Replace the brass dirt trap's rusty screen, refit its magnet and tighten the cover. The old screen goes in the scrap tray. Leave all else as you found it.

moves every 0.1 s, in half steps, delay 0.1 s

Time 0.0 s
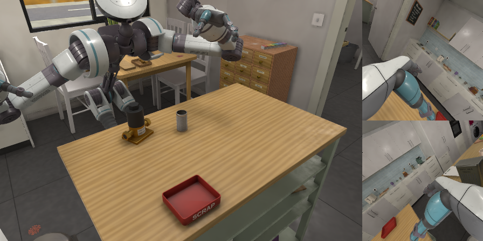C532 R369585419587544477474501403119t521486652i530630654m506630655e279645522 L533555494491541409400496508119t521513652i530370654m506370654e573603610

hold
Ri499500500m500498500
Ri497500500m500476498
Ri494500500m501446482
Ri493500499m502434454
Rm502453449
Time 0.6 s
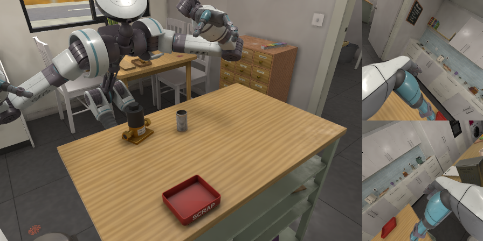C532 R369585419587544477474501403109t521486652i527630653m506601650e279645522 L533555494491541409400496508119t521513652i530370654m506370654e573603610

Rm502481464
Rm501495486
Rm500498492
Ri499499500m500500494
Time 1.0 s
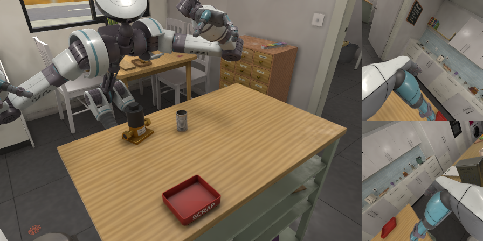C532 R369585420587544477474501403084t521486652i522626654m508555599e279645522 L533555494491541409400496508119t521513652i530370654m506370654e573603610

R504502502500498500500t500503501i499496500 L493504496501504498500t500497501i500503501m500504500
R510502503499496502500t500507501i500494500 L483508494505508494500t500496501i500505501m500505500
R518504504498492504500t500510501i500494499 L470514488510514489500t500496501m500505500
R524506505498490504500t500511501i500493499 L457518483513520486500t500496501i500505500m500505500
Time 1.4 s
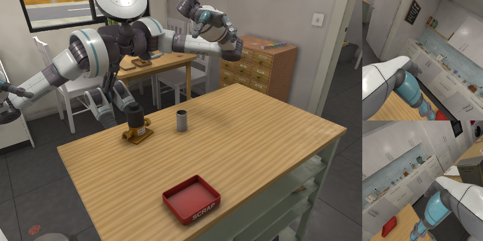C532 R370585420587544478476500403077t522490653i521619656m508555593e279645522 L531556494489543410401498511117t521511653i530374655m506373654e573603610

R528510507498488504500t500510500i500492499 L448524479514522485500t500495501i500502500m500501500
R533510510498484504500t500510500i500491500 L444524477515524483500t500482503i500510502m500505500e499488484
R538510510497482505500t500511500i500490500 L444526477516526481500t500498500i500501500m500502500
R541510511499482506500t500511500i500495500 L444526477516528481500t500492501i500506501m500504500
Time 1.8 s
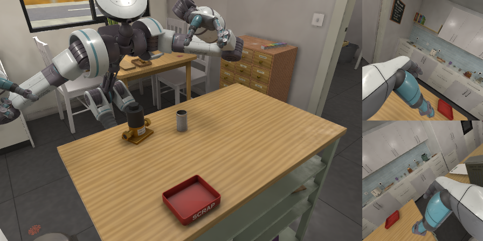C532 R376587422587546486485498401058t522503653i521608655m508555593e279644520 L520561489481554418404508527104t522503655i530380655m506377654e572601606

R545514513499480506500t500510500i500495500 L443526476518528482500t500482501i500513501m500508500
R544514510496480507500t500502500i500495500 L443524476518526482500t500502499i500499499m500501500
R542512510496480507500t501513499i502481498m500500497 L441526475518526482500t500512498i500492498m500496500e493482468
R543510512497480505500t500501500i500499500m500499500 L440526477515528483500e491482469
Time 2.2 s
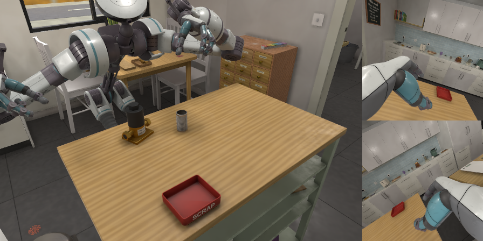C532 R386590425586551498499496400043t522514653i521601655m508555593e279642516 L507567485475567430413516547082t522489656i530390656m506384654e571599599

R545512513497480505500t500505500i500498500m500500501 L442526478515526483500
R545512513497480505500t499496500i499508501m500500502 L441526475516526481500
R544514510499480506500 L442526474516526481500
R542512510499482506500 L439526475518526482500
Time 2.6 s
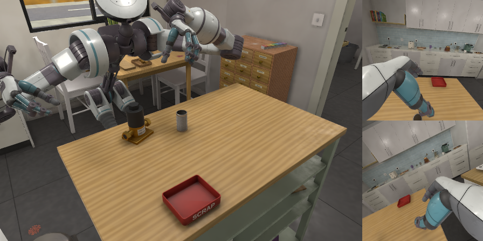C532 R395593429583555509515494401036t522519653i522595655m508554593e280639511 L494574480473579445427521565106t521505654i530379654m506378654e568595591

R543512512496482507500t500499500 L439526475517526484500e481478453
R545512513496480507500 L440526477515528483500e479474456
R545512513497480505500 L440526477516528481500
R545512513497480505500 L441528475516526481500
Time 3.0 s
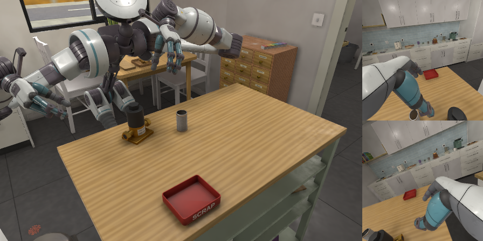C532 R405596431577560520529494405040t521516653i521599655m508554593e281634505 L481580475475588461445520581106t521505654i530379654m506378654e564590580

R543514512497482505500 L441528475517526484500
R546512511497482505500e504464469 L443528476517526484500
R546512511497480505500 L446530478516526481500
R545514513498480508500 L450532480516526481500
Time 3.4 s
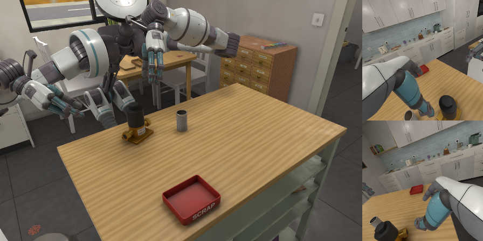C532 R414599435571564529543493410040t521516653i521599655m508554593e282627498 L468587471481596478465515592106t521505654i530379654m506378654e557586568

R544516515498482508500 L453534482515526483500
R545516513497482505500 L457536483515526483500
R543518512497480505500 L467536486515524483500e472486466
R542520514497480505500 L478534489514522485500e480488477
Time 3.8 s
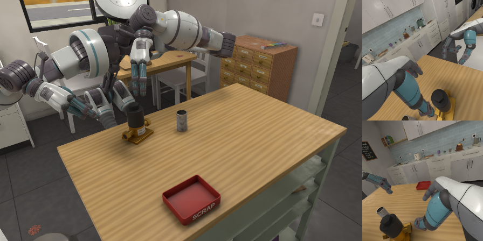C532 R424602438562568538556495418040t521516653i521599655m508554593e285619490 L458595467493599493485506599106t521505654i530379654m506378654e550583558

R543522517497482505500 L489526495507532490500e497506496
R543524517497482505500 L497512501502550496500e509530509
R543526517496480507500 L504502502500568500500e518544518
R541530516496480507500 L504500500499584502500e517528520
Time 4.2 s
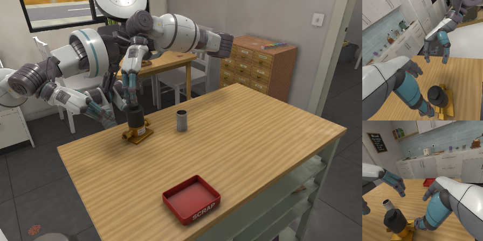C532 R433607442553572545568496427040t521516653i521599655m508554593e288610483 L455600466501600500512500599106t522505654i530379654m506378654e548584556

R537532516499482506500 L503498499499590502500e510518512
R530534517499484506500 L501498498499590502500
R524534514498486504500 L501500498501590503500e479540474
R519530511498490504500 L501500498501590503500
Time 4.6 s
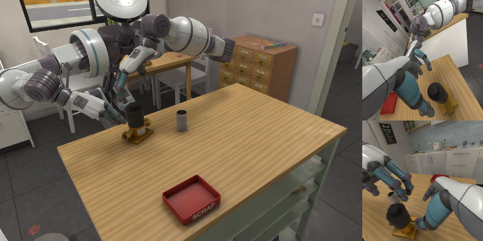C532 R440615446542575551578499438040t521516653i521599655m508554593e293600476 L456600466501600500570499571106t521505654i530379654m506378654e549590557

R513528511498492504500 L500498500501582503500
R507522508499494502500 L500500500502568501500
R504516506500496500500 L500498500500544500500
L500500500500520500500
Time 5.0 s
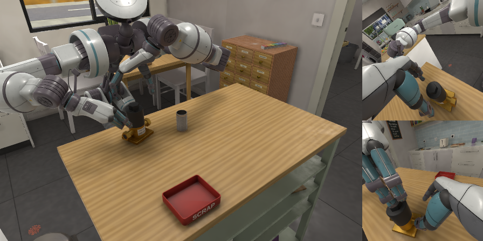C532 R443621448536577553582500443040t521516653i521599655m508554593e295596473 L456600466500600500598500518106t521505654i530379654m506378654e541596548

L501500503
hold
hold
R501512507t500504500i500496500 L494518504t500498500i500504500m500504500e505504504
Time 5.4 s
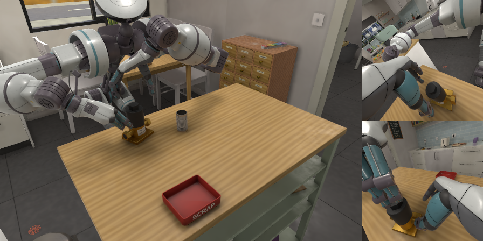C532 R444622449536577553583500444040t521516653i521599655m508554593e295596473 L456600466500600499600500510106t521505654i530379654m506378654e539596546

R503524517t500506500i500495500 L488540510t500495499i500508500m500507500e507518508
R506536529i500495500 L489562513t500491499i500510500m500510500e511536514
R507544537t500504500i500494500 L490572511500498500500t500490500i500506500m500510500
R506552534t500504500i500494500 L495568506t500495500i500506500m500505500
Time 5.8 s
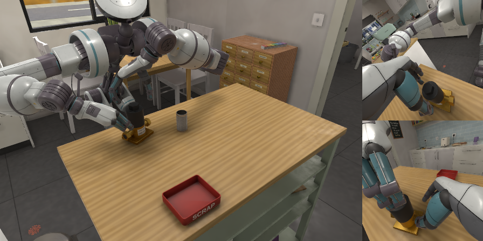C532 R444626452536577553583500444033t521521653i522594655m508554593e294598474 L454608468500600500600500510093t522500653i530387654m506385654e541600548

R506554528i501494500 L497550501t500495500m500504500
R505546518t500504500i501494500 L500528500t500491500i500506500
R504534511t500504500i501494500 Lt500499500i500501500m500501500
R502520505t500504500i500494500 Lt499500500m500501500
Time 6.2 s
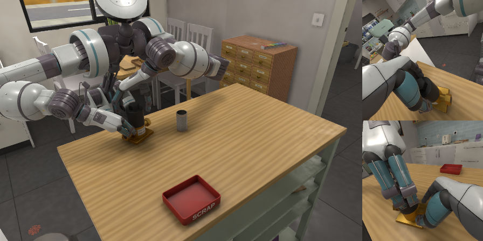C532 R445637458536577553583500444025t521525653i523587655m508554593e293600475 L453619469500600500599500511078t522491653i530394654m506392654e541608550

Rt500505500i500494500 Lt500502500
Rt500505500i500494500
Rt500505500i501494500
Rt500505500i500499500
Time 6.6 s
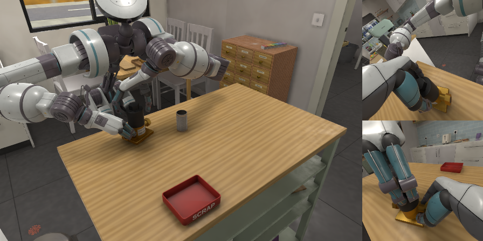C532 R446640459536577553583500444017t521531653i523581655m508554593e293600475 L453619469500600500599500511078t521491653i530393654m506393654e542608550

Rt500505500i500500499
Rt500505500 Lt500499500i500501500
Rt500505500 Lt500496500i500505500m500504500
Rt500505500 L500500500500498500500t500492500i500508500m500508500
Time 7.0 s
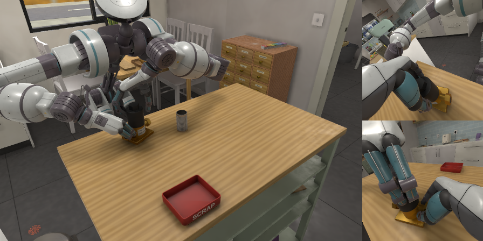C532 R446640459536577553583500444011t522537653i523581655m508555593e293600475 L453619469500600500599500511077t522491653i530394654m506393654e542608550

Rt500502500i500498500 Lt500490500i500510500m500510500
Rt501514496i502485496m500500497 L500500500500498500500t500489500i500499500m500511500
Rt503526490i505473490m500499496 L501500498500496500500t500490500i500498500m500499500
Rt503533486i506466486m500500496 L503500499500496500500t500492499i500507500m500502499
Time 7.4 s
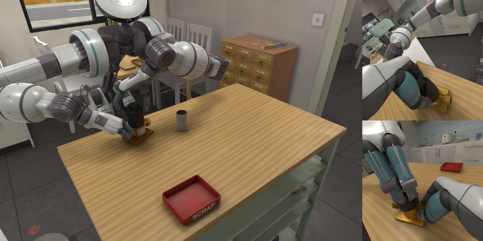C532 R446640459536577553583500444007t522540654i523580655m508555592e293600475 L453619469500600500599500512063t522483653i530399655m506401655e542608550

Rt503534485i506466485m500500496 L503500499500488500500t501478496i500519498m500509498
Rt503536484i505464484m500500496 L500500500500476500500t503465491i500528495m500516496
Rt503535485m500500496 L500500500500460500500t503463491i499528495
Rt504534485m500500496 L500498500500446500500t505462490i499529494m500517496e530480530
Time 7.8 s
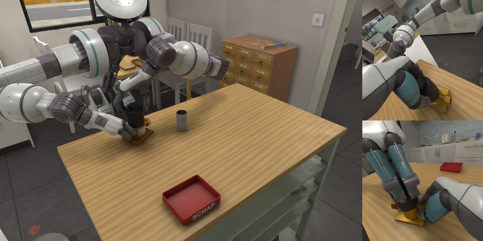C532 R446640459536577553582500443004t522542652i525579655m508554587e293600475 L453619469500600500598500521060t520480653i531400654m506400654e543608552

Rm500500496 L503498499500432500500i498529495e541456540
L503498499500422500500t507462490
Rm500500496 L503498499500416500500e531442533
L502498501498416499500e519432520
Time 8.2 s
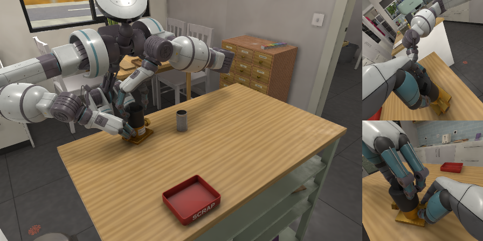C532 R446640459536576553582500443004t521542652i524580655m509554582e293600475 L453619469500600501577499564059t522480653i530400654m506401654e550601559

L502498501498418499500
Rm500501499 L500498500500416500500t501461490m500514497
L500498500500412500500e477448473
L500500500501410498500
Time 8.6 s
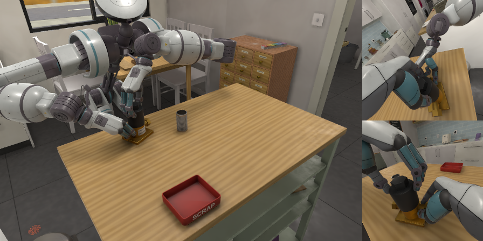C532 R446640459536577553582500443005t521542652i523579655m509555579e293600475 L453619469499600501525499597059t525481653i529400655m506403654e552589560

L500500500501404498500t499460490
L501500498501398498500e433456432
L501500498502398496500
L499500497504400497500e421444434
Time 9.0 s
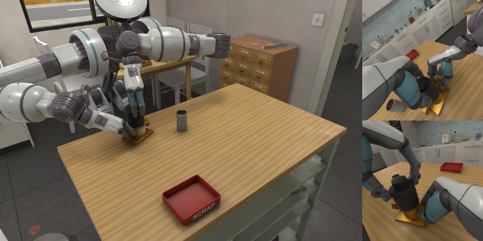C532 R446640459536577553582500443005t521542652i523579655m509555578e293599475 L453619469498600500455500589059t524482654i529401655m505403654e542580549

Re499504502 L499500497504400497500e416398450
L500500500504398497500e408364464
L500500500504396497500e402358477
Re499496502 L500500500503394499500e401390478
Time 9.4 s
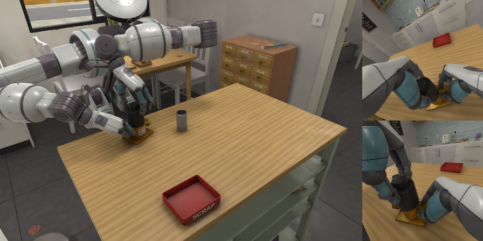C532 R446640459536577553582500443005t521542653i523579655m509555578e293600475 L453619469499600499406500533059t522482654i529402655m505403654e524561538

L500500500502404501500e428448478
L502500501502424501500e450480480
L502500501502452501500
L500500500502480501500t502459489i500526495m501513497e487494496
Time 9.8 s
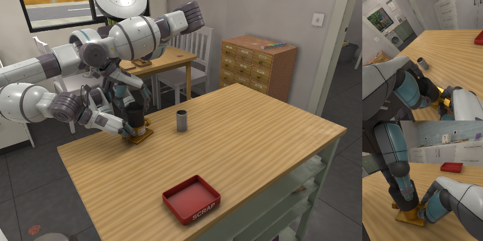C532 R446640459536576553582500443005t522542653i523579655m509555578e293599475 L453619469500600499406500465059t521482653i529402655m505403654e509546534

hold
L502500501502500501500
Lt502461491i500524495m501512497
L499500502t501480498i500512499m501506499
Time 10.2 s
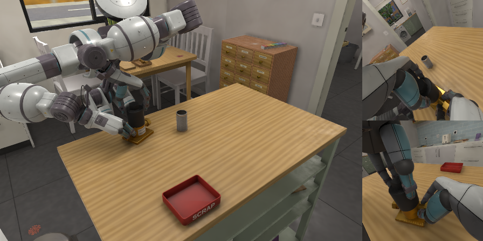C532 R446640459537576553582500443005t522542653i523579655m509555578e293599475 L453619469501600500410501456059t520483653i530402655m505403654e507545533

Lt501500500i500499500m499500500
L498500504m500499500
L498500504t500499500i500499500m500499500
Lt500499500i500499500m500499500
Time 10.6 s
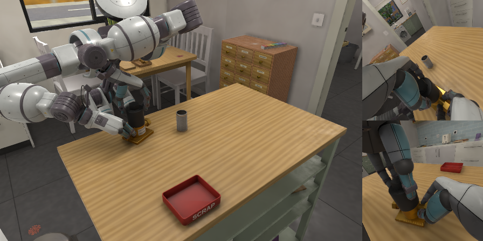C532 R446640459536577553582500443005t522542653i523579655m509555578e293599475 L453619469501600500410501456064t521486653i530401655m505402654e507545533

Lt499500500i499498500m500498500
L499500502502516501500t499503500i499494500m500495500
L499500502500542500500t499507499i500492500m500492500
L499500502499570502500t500510499i500490500m500490500
L499500502499592502500t500509500i500490500m500489500e549482537
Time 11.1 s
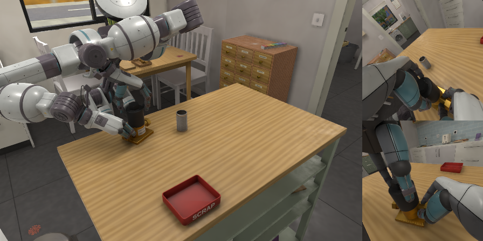C532 R446640459536576553582500443005t522542653i524579655m509555578e293600475 L453619469501600500405501470073t521489653i529395655m505397654e508545534

L502498501497604501500t501508500i500490500m500489500
L502498501497606501500t501505500e575490557
L502500501497606501500i500497500
L500500500499608502500i500501500e592518567
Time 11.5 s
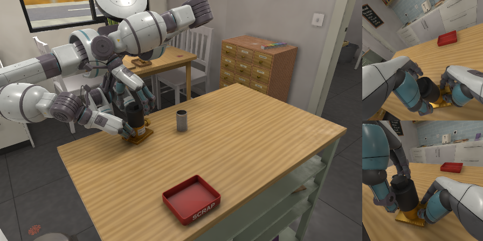C532 R446640459537576553582500443005t521542653i523579655m509555578e293600475 L453619469500600501409500542096t521499653i529383655m505384655e521542544

L502500501499606502500
Rt506534485 L502498501498602504500e593544570
L503498499498596504500
L503498499498590504500e563536558
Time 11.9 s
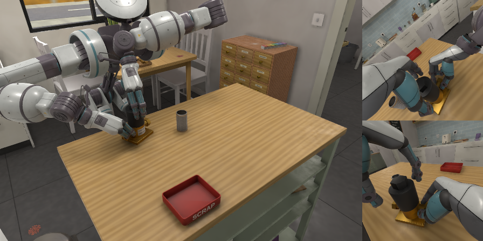C532 R446640459537576553582500443005t521542653i523579655m509555578e293600475 L453619470501600501466499594097t522501653i529383655m505383654e539548557

L503500499498584504500e550532549
L501498498498578504500
L501500498500572504500
L504500497500570504500
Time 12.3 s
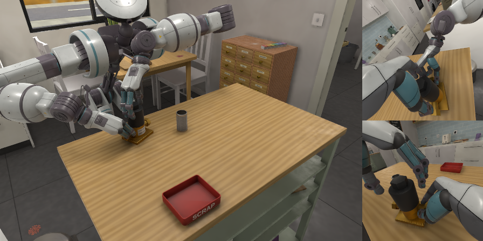C532 R446640459536577553582500443005t521542653i523579655m509555578e293600475 L453619470502600500530499595097t522501653i529383655m505383654e550556567

L501500498501570503500e515566496
L501502498501570503500
L498500499501572503500
L500502500502576501500e483574458
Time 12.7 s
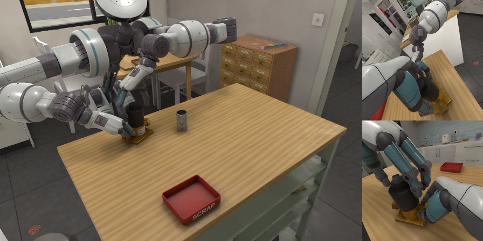C532 R446640459536577553583500444005t521542653i523579655m509555578e293599475 L453618470501600499574500567097t522501653i529383655m505383654e553570566

L501500498502580501500e468562447
L499502497504580502500e460536445
L498500499502574501500e458518448
L497498501502554501500
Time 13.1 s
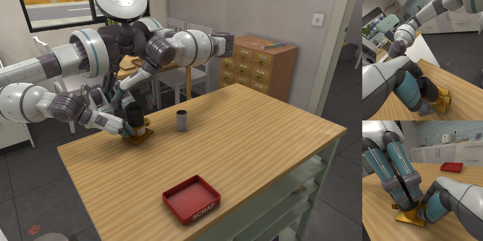C532 R446640459536577553583500444005t521542653i524579654m509555578e293599475 L453619469500600499599500514097t522501653i529383655m505383654e548582556

L498500499503526499500
hold
hold
L499500502502500501500
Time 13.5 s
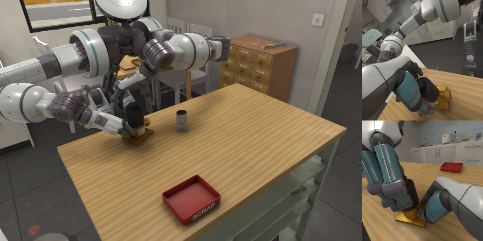C532 R446640459536577553583500444005t522542653i524579654m509555578e293600475 L453619469500600500599500489097t522501653i529383655m505383654e543584550

hold
hold
L501500498500498500500t500495500i500502500m500503500
L502500496t500491500i500505500m500507500
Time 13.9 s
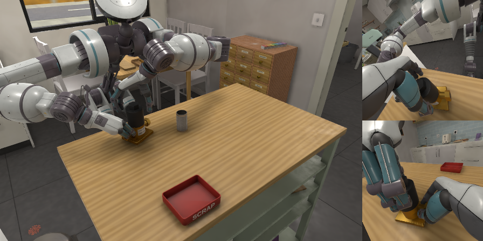C532 R446640459536577553583500444005t522542653i524579655m509555578e293600475 L453619469500600500599500489097t522500653i529384655m505383654e543585550

L502500496500496500500t500489500i500508500m500510500
L499500497500492500500t500489500i500510500m500510500
L500500500500478500500t500489500i500511500m500510500e515482519
L500498500500460500500t499489500i500511500m500511500
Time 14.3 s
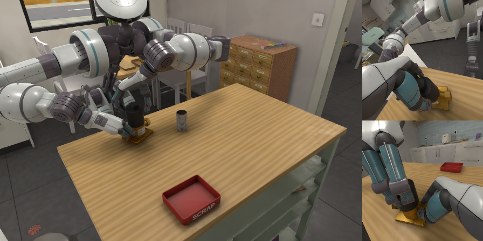C532 R446640459536576553583500444005t522542653i524579654m509555578e293600475 L453619469500600500600500495073t522488653i529394655m505394655e544585551

L502498501500436500500t499490500i500511500m500511500
L502498501498420499500t500502500i500500499m500502500e539448557
L502498501498418499500t501488499i500507499m500503499
L502498501499424502500t502472496i500517498m501508498e520422550
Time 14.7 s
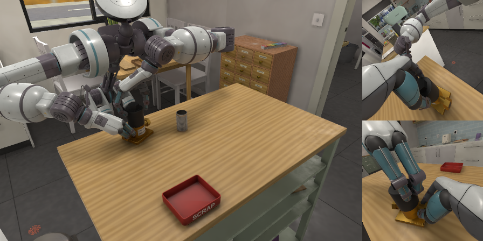C532 R446640459536576553583500444005t521542653i524579655m509555578e293599475 L453619469501600501590499543064t522484653i530398655m505401655e550576560

L500498500499428502500t503461491i500526496m501512497
L500498500497430501500i499525496
L500498500497432501500t503460490i499528495m500515497
L498498499500434500500e486456502
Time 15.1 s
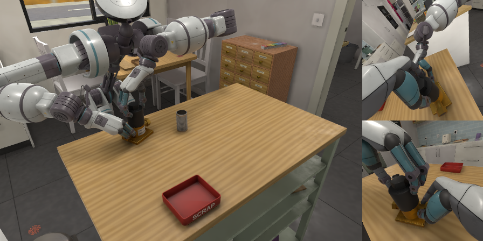C532 R446640459536576553583500444005t521542653i524579655m509555578e293600475 L453619469500600501555499583059t522480653i530400655m506402654e552559568

L498498499500430500500e489504481
L501498498500422500500e485524466
Rt507534485 L501498498500416500500
L498498499501408498500
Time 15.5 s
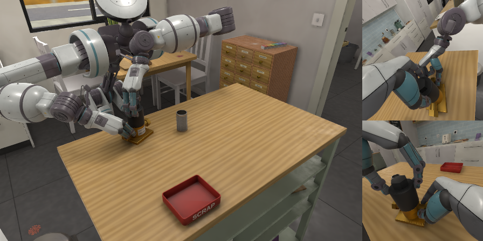C532 R446640459536577553582500443005t521542653i523579655m509555578e293599475 L453619469499600501503499600059t522481653i531401655m505403654e549556565

L496498498502402496500
L499498497502396496500e410452429
L499498497502392496500e404458428
L498500499502392496500
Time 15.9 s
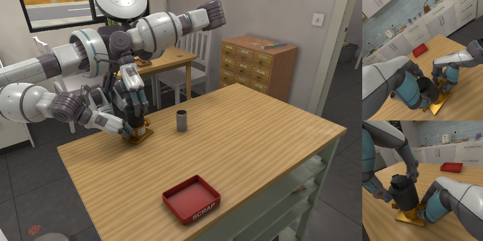C532 R446640459536577553583500443005t522542653i523579655m509555578e293599475 L453618469499600500434499575059t521482654i530401655m505403654e535548553

L498500499504392497500e410490434
L501500498503392499500
L501500498503390499500e428514447
L500500500504404500500t506459489i499525495m501513497e439506461
